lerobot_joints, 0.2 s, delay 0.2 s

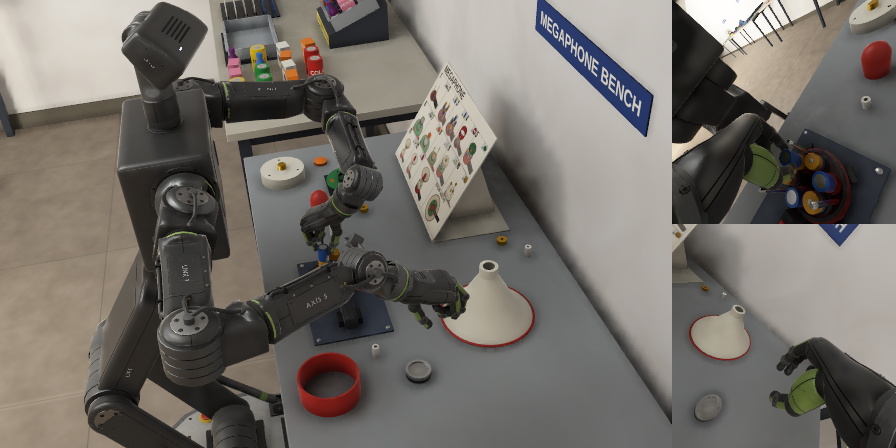R joints 69 93 -72 122 67 -41 29, 449 -380 204, 20 3 -98, 96 17 20, 32, tips 15 23 125, 23 70 126, 6 70 125, -10 40 66, -22 39 60. L joints 82 7 -100 94 115 -99 -122, 294 13 96, -4 -1 -100, 87 -49 -3, 10, tips 15 -29 124, 15 -63 125, 7 -45 63, -10 -43 56, -22 -41 51. Torso joints 452. Base. Camera 166 -1356 1163, 10 80 -59, 98 -18 -8
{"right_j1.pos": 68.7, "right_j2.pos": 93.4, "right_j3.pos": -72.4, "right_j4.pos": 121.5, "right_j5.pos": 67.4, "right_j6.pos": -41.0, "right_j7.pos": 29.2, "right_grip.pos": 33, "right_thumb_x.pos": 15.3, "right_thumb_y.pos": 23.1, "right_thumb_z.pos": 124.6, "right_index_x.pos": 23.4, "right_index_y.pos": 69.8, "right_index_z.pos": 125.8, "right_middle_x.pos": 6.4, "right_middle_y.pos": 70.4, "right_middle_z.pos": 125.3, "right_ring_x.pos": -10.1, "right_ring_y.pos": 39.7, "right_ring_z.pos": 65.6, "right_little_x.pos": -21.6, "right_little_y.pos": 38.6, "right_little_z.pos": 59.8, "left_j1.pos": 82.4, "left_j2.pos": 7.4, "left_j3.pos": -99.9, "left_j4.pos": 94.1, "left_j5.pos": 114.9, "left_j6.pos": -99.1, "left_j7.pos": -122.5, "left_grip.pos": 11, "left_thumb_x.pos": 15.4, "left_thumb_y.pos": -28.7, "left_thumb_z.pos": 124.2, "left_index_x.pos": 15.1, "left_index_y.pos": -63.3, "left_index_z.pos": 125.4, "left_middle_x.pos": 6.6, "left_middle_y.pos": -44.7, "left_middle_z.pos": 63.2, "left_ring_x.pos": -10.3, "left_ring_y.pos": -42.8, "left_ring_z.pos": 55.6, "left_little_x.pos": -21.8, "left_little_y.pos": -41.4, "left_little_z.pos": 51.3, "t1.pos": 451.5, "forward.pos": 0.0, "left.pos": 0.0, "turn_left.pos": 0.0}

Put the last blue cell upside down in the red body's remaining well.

{"right_j1.pos": 68.7, "right_j2.pos": 93.4, "right_j3.pos": -72.4, "right_j4.pos": 121.5, "right_j5.pos": 67.4, "right_j6.pos": -41.0, "right_j7.pos": 29.2, "right_grip.pos": 33, "right_thumb_x.pos": 15.4, "right_thumb_y.pos": 22.4, "right_thumb_z.pos": 124.6, "right_index_x.pos": 23.5, "right_index_y.pos": 70.3, "right_index_z.pos": 125.8, "right_middle_x.pos": 6.4, "right_middle_y.pos": 70.5, "right_middle_z.pos": 125.2, "right_ring_x.pos": -10.1, "right_ring_y.pos": 39.7, "right_ring_z.pos": 65.6, "right_little_x.pos": -21.3, "right_little_y.pos": 38.6, "right_little_z.pos": 59.9, "left_j1.pos": 81.4, "left_j2.pos": 7.3, "left_j3.pos": -100.5, "left_j4.pos": 93.6, "left_j5.pos": 113.8, "left_j6.pos": -98.6, "left_j7.pos": -123.0, "left_grip.pos": 0, "left_thumb_x.pos": 16.4, "left_thumb_y.pos": -45.7, "left_thumb_z.pos": 119.2, "left_index_x.pos": 17.7, "left_index_y.pos": -46.4, "left_index_z.pos": 119.5, "left_middle_x.pos": 6.6, "left_middle_y.pos": -44.7, "left_middle_z.pos": 63.2, "left_ring_x.pos": -10.5, "left_ring_y.pos": -43.2, "left_ring_z.pos": 55.2, "left_little_x.pos": -21.2, "left_little_y.pos": -41.2, "left_little_z.pos": 52.0, "t1.pos": 451.6, "forward.pos": 0.1, "left.pos": -0.1, "turn_left.pos": 0.0}
